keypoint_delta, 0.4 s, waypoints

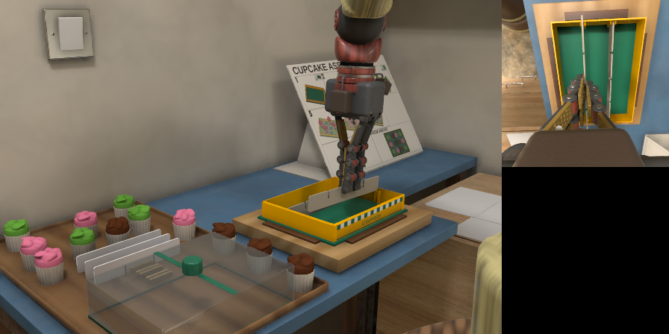R 172 295 929, -3 100 -4, -70 0 71, 2. Camera 393, 0 28 96, 100 0 0

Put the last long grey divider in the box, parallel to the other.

R503504503496500503502500497
